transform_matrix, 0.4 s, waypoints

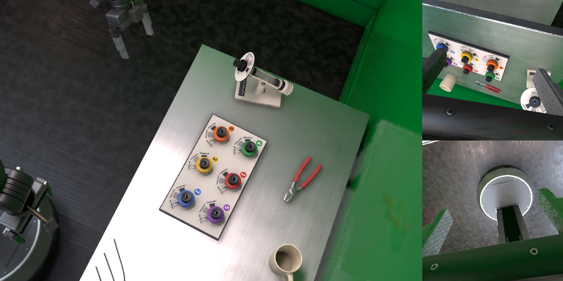R 456 21 327, 0 0 -100, 0 -100 0, 110. L 438 582 257, 43 -26 -86, 17 96 -21, 110. Camera 836 -121 1521, -6 38 -92, 91 39 10
right matrix: 1.000 0.000 0.000 0.456 0.000 -1.000 0.000 0.021 0.000 0.000 -1.000 0.327; gripper: 0.110
left matrix: -0.888 0.165 0.430 0.438 0.052 0.963 -0.263 0.582 -0.457 -0.211 -0.864 0.257; gripper: 0.110

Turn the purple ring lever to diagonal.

right matrix: 1.000 0.000 0.000 0.457 0.000 -1.000 0.000 0.021 0.000 0.000 -1.000 0.327
left matrix: -0.689 0.434 0.581 0.520 0.210 0.886 -0.413 0.533 -0.694 -0.162 -0.701 0.181
